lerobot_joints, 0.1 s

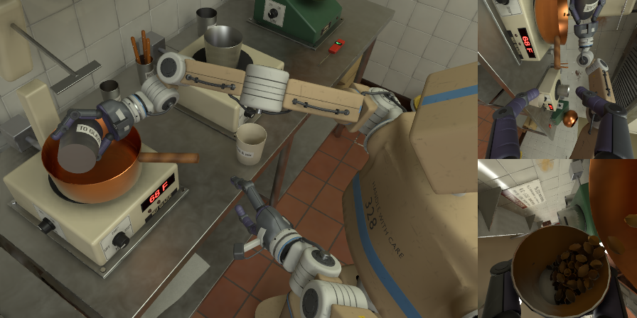R joints 113 -2 125 51 59 -46 34, 724 -265 316, 85 51 -9, -25 24 -94, 46, tips 0 -32 145, 0 30 146. L joints 126 16 -120 119 5 -21 -59, 391 -114 287, 34 -90 -27, 13 -24 96, 60, tips 0 38 146, 0 -38 147. Torso joints 470. Camera 526 345 961, -17 -63 -76, -98 19 7
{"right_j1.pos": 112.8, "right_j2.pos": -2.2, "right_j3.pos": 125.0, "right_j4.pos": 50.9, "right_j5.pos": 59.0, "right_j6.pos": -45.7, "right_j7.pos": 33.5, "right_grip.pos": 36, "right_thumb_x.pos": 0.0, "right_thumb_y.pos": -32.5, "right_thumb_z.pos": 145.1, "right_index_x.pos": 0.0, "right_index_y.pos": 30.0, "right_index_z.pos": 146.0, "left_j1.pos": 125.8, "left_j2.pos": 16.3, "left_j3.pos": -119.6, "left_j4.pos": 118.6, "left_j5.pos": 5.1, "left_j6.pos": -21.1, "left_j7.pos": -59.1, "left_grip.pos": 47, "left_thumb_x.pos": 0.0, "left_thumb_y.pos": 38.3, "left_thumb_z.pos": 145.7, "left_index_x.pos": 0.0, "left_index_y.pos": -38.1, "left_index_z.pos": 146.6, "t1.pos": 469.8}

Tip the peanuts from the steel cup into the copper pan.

{"right_j1.pos": 111.4, "right_j2.pos": -0.9, "right_j3.pos": 124.9, "right_j4.pos": 49.8, "right_j5.pos": 59.0, "right_j6.pos": -48.3, "right_j7.pos": 42.4, "right_grip.pos": 25, "right_thumb_x.pos": 0.0, "right_thumb_y.pos": -20.0, "right_thumb_z.pos": 143.0, "right_index_x.pos": 0.0, "right_index_y.pos": 8.1, "right_index_z.pos": 140.0, "left_j1.pos": 125.8, "left_j2.pos": 16.3, "left_j3.pos": -119.6, "left_j4.pos": 118.6, "left_j5.pos": 5.1, "left_j6.pos": -21.1, "left_j7.pos": -59.1, "left_grip.pos": 48, "left_thumb_x.pos": 0.0, "left_thumb_y.pos": 38.2, "left_thumb_z.pos": 145.5, "left_index_x.pos": 0.0, "left_index_y.pos": -38.0, "left_index_z.pos": 146.7, "t1.pos": 469.8}
